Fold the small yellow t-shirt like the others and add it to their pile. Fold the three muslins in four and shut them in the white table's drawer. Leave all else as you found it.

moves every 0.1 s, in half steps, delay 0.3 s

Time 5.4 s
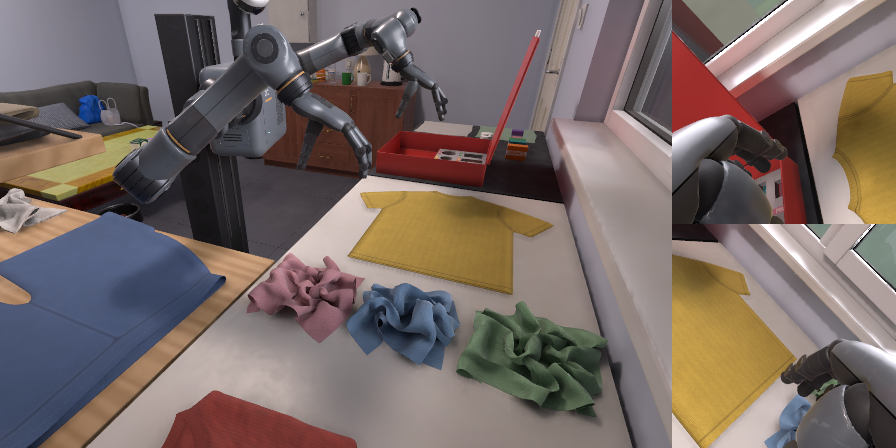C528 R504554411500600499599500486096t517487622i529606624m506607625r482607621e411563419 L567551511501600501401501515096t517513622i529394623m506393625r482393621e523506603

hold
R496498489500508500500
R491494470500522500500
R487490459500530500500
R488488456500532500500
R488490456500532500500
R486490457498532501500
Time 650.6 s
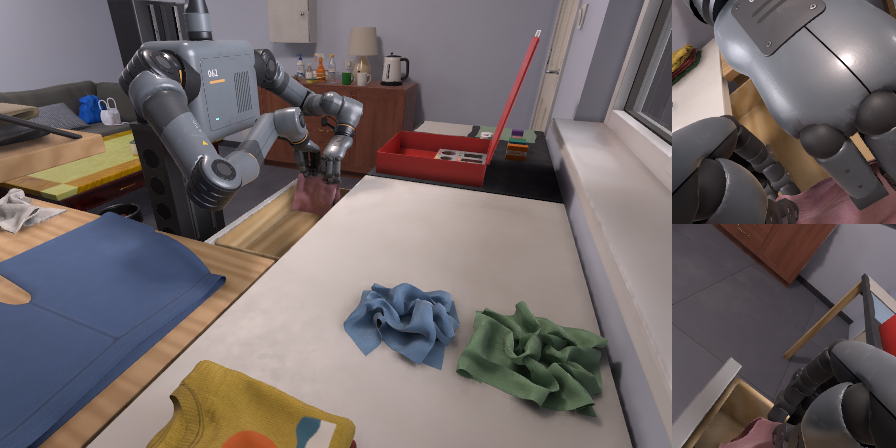C528 R482603528501600500540500592000t515546620i525559624m506561625r487555621e442569423 L503604519500600500540501592000t517455621i525442624m506444624r487448621e477562619

R495508491 L501508490
R495508491 L499508491
R495508491 L499506491
R495508491 L499506491
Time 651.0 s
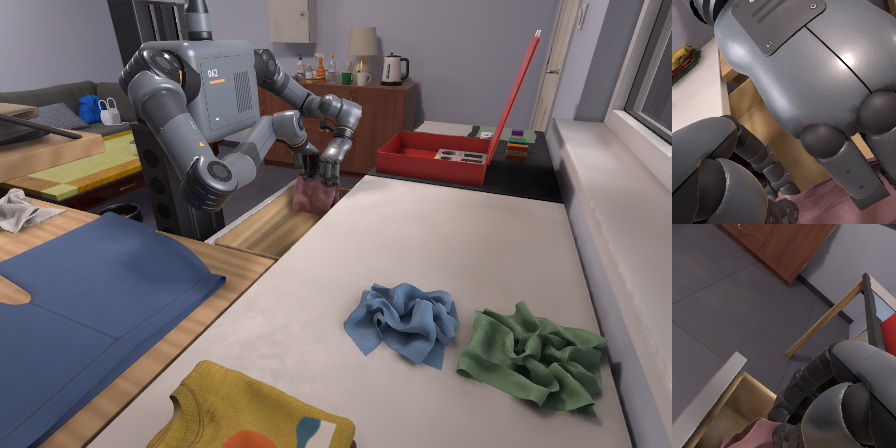C528 R481605526501600500540500592000t515546620i525559624m506561625r487555621e440569421 L502605517500600500540500591000t517455621i525442624m506444624r487448621e477563618

R495508491 L501508490
R495508491 L501508490
R498508492 L501508490
R496508493 L499508491
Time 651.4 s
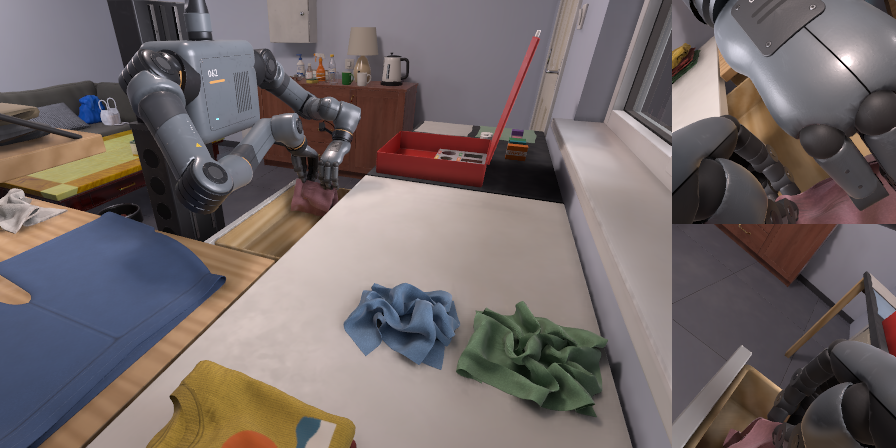C528 R480606525501600500540500592000t515546620i525559624m506561625r487555621e439569420 L501607515499600500540500592000t517455621i525442624m506444624r487448621e477564617

R496508493 L499508491
R496508493 L499506491
R495508491 L501506490
R495508491 L499508491
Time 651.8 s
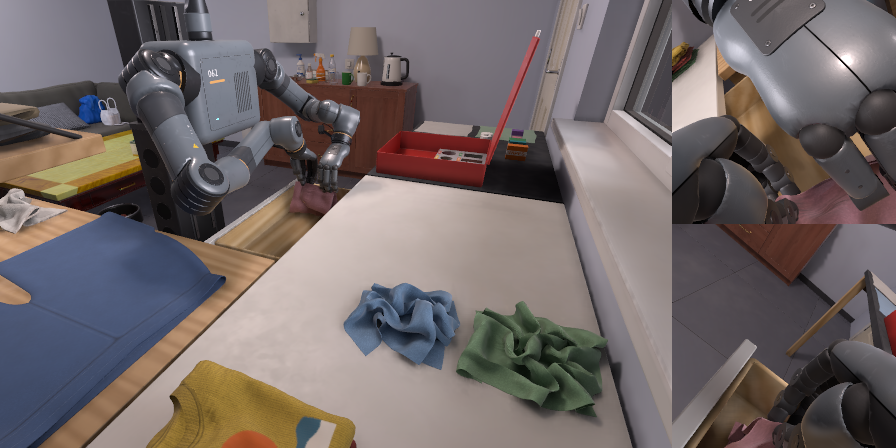C528 R480608523501600500540500592000t515546620i525559624m506561625r487555621e437570418 L501609514500600500540500592000t517455621i525442624m506444624r487448621e478566616

R495510491 L500508493
R496510493 L500508493
R496508493 L499508491
R495508491 L501508490
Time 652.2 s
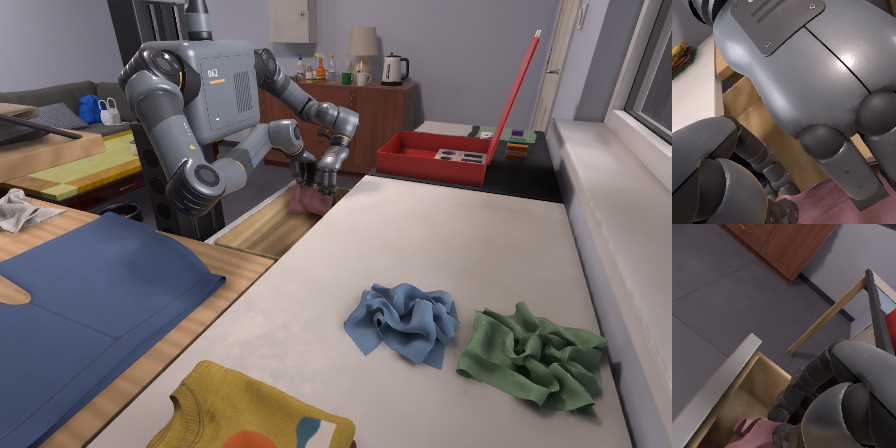C528 R479610521501600500540500592000t515546620i525559624m506561625r487555621e435570417 L500610512500600500540500592000t517455621i525442624m506444624r487448621e478567615

R495508491 L501508490
R496510493 L499508491
R496510493 L499508491
R495508491 L499508491
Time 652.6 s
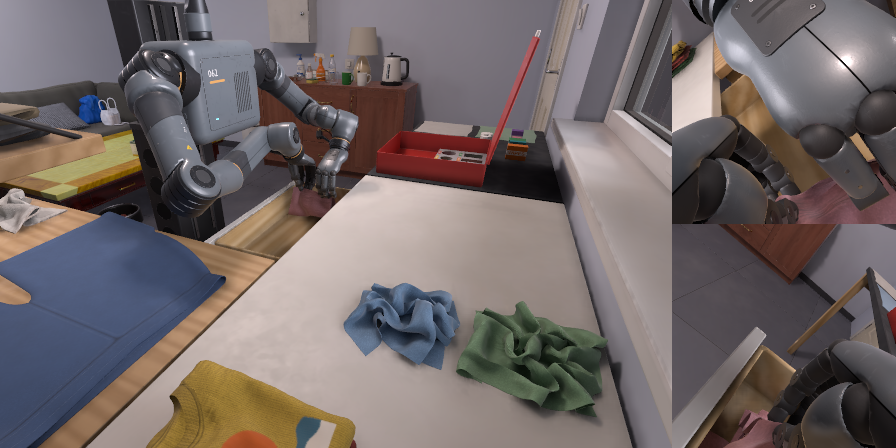C528 R478611520501600500540500592000t515546620i525559624m506561625r487555621e433570416 L499612510499600500540500592000t517455621i525442624m506444624r487448621e478568613

R495508491 L499508491
R495508491 L501508490
R496508493 L501508490
R496508493 L500508493
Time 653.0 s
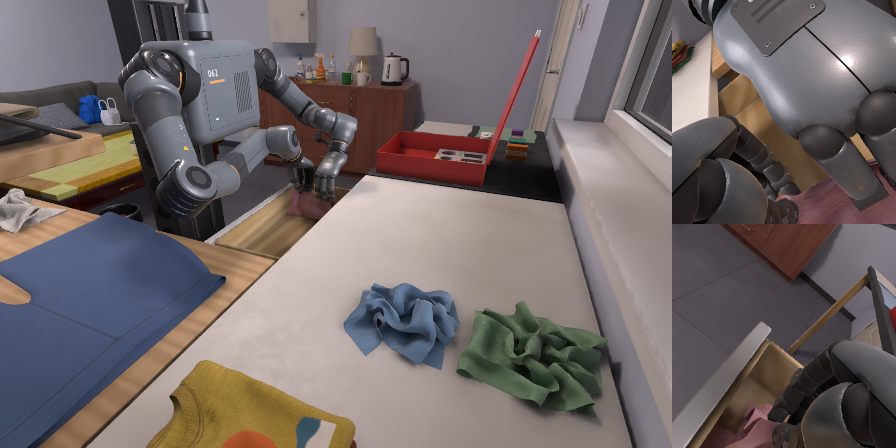C528 R478613518501600500540500592000t515546620i525559624m506561625r487555621e431570415 L498614509500600500540500592000t517455621i525442624m506444624r487448621e478569612

R496510493 L500508493
R495510491 L499508491
R495510491 L501508490
R495508491 L501508490
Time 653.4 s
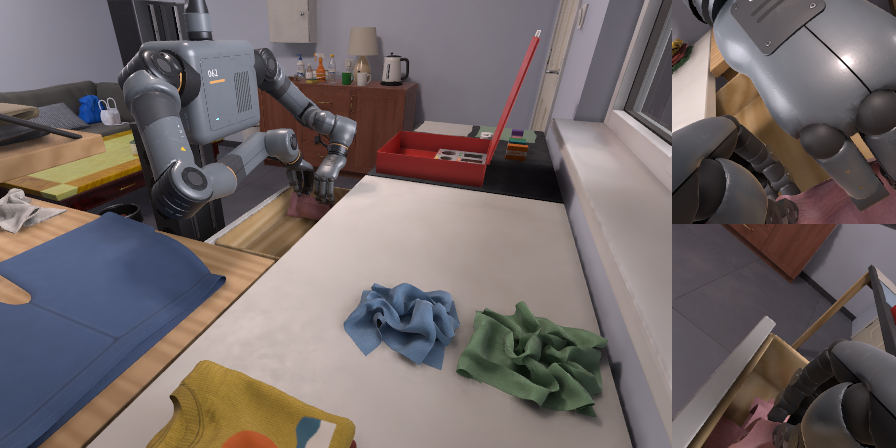C528 R477615517501600500540500592000t515546620i525559624m506561625r487555621e430569414 L498616507500600500540500592000t517455621i525442624m506444624r487448621e478571611

R496508493 L499508491
R496508493 L499508491
R495510491 L499508491
R495510491 L501508490
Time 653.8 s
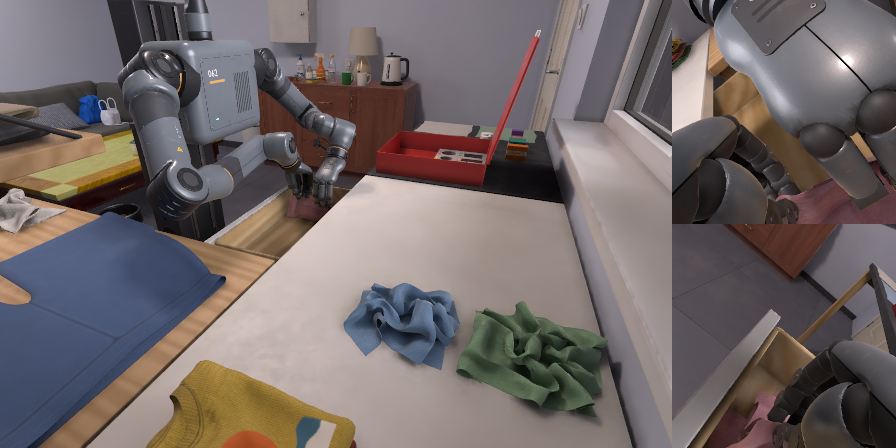C528 R476617515501600500540500592000t515546620i525559624m506561625r487555621e428569413 L497618505500600500540500591000t517455621i525442624m506444624r487448621e478572609

R495510491 L501508490
R495508491 L500506493
R496508493 L500506493
R496510493 L499508491
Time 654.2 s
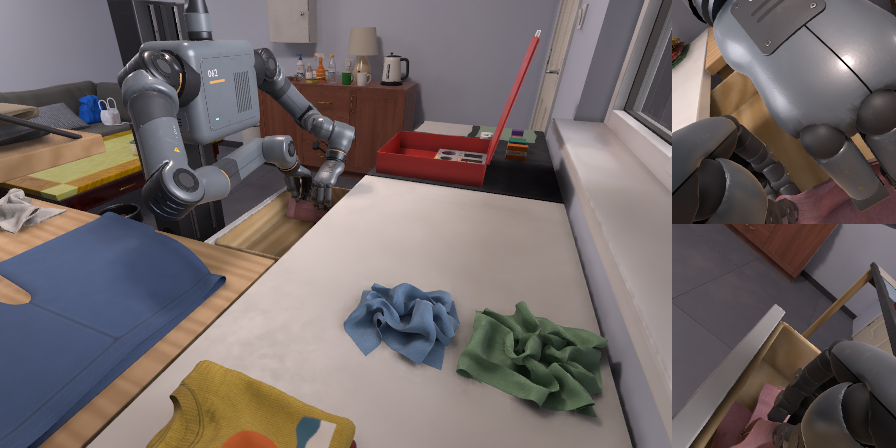C528 R476619513501600500540500592000t515546620i525559624m506561625r487555621e426569411 L496619504500600500540500591000t517455621i525442624m506444624r487448621e478573608

R495510491 L501508490
R495510491 L501508490
R495508491 L499508491
R495508491 L499508491
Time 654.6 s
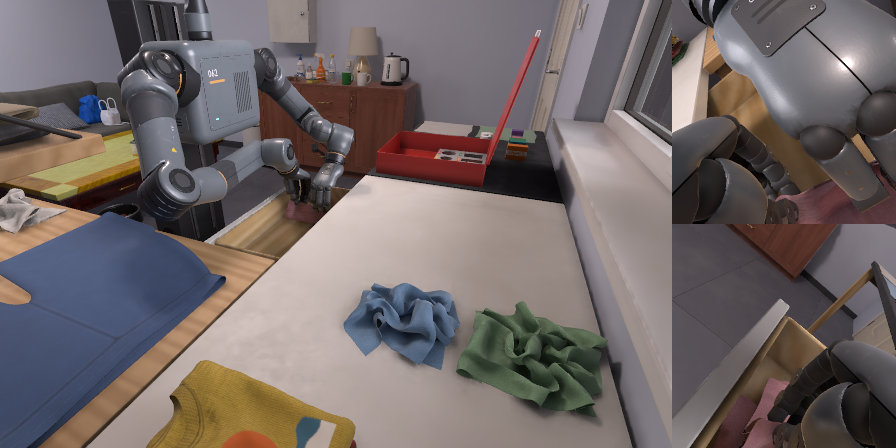C528 R475620512501600500540500592000t515546620i525559624m506561625r487555621e424569411 L496621502500600500540500591000t517455621i525442624m506444624r487448621e478574607

R496508493 L499508491
R496510493 L501508490
R495510491 L501508490
R495510491 L499508491
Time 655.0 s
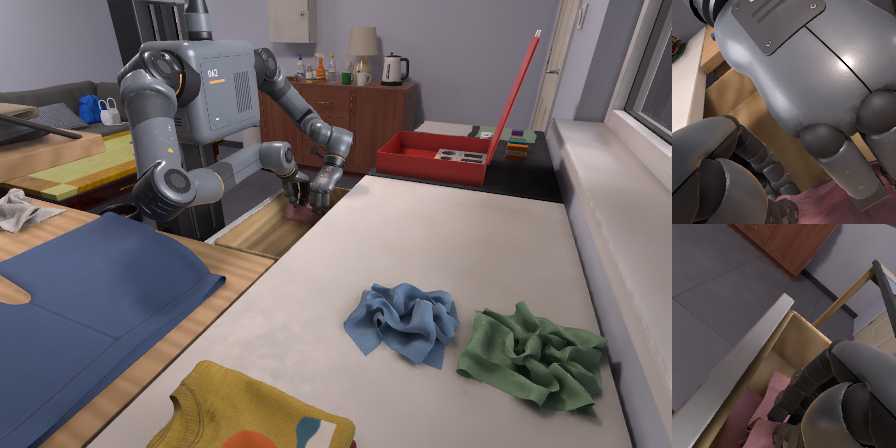C528 R474622510501600500540500592000t515546620i525559624m506561625r487555621e423568410 L495623501500600500540500591000t517455621i525442624m506444624r487448621e478575605

R496508493 L499508491
R496510493 L502508492
R496510493 L502510492
R496510493 L500510493
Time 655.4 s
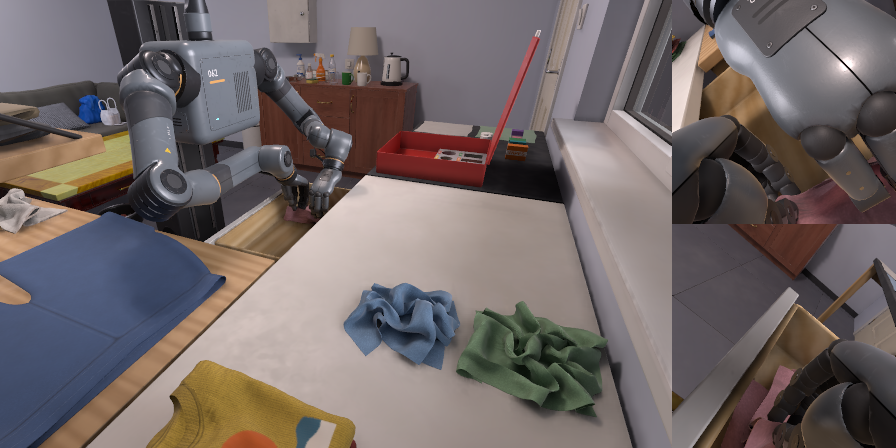C528 R474624509501600500540500592000t515546620i525559624m506561625r487555621e421568409 L494624499500600500540500591000t517455621i525442624m506444624r487448621e478576604

R495510491 L500508493
R495510491 L499508491
R496510493 L499510491
R496510493 L500510493
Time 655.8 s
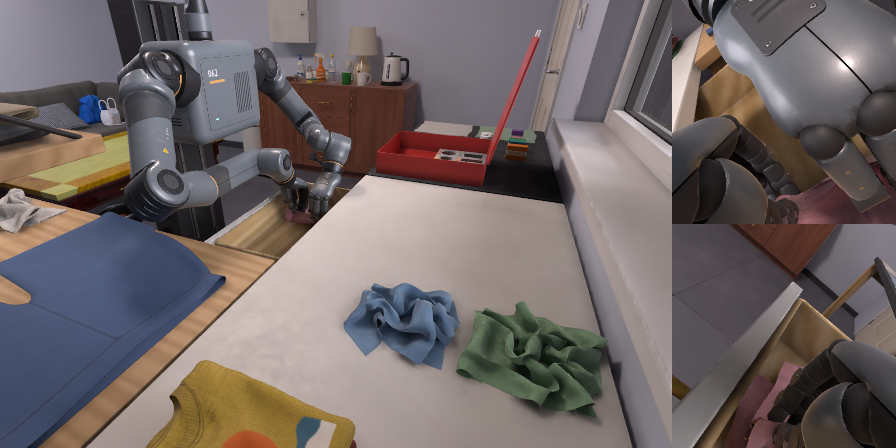C528 R473626507501600500540500592000t515546620i525559624m506561625r487555621e420568408 L494626498500600500540500591000t517455621i525442624m506444624r487448621e478577603

R496512493 L502508492
R496512493 L501508490
R496510493 L499508491
R495506496 L501506495t505472485
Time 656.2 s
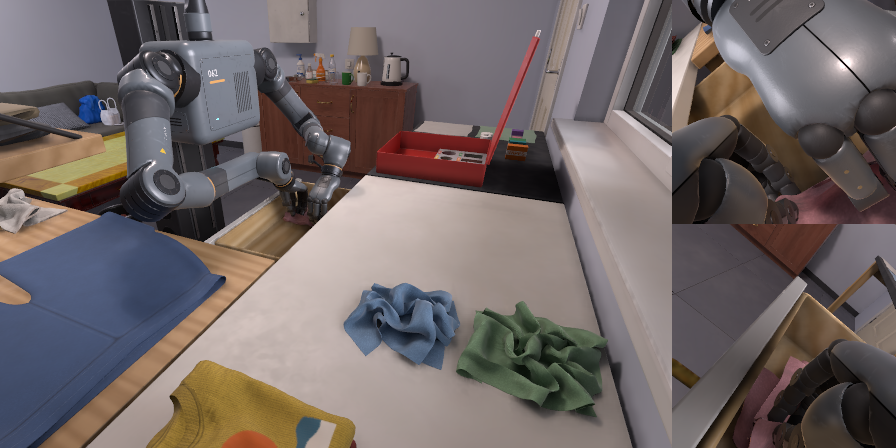C528 R472628506501600500540500592000t515546620i525559624m506561625r487555621e418568408 L493628496500600500540500591000t517455621i525442624m506444624r487448621e478578601

R496504498
hold
hold
Lm500510495
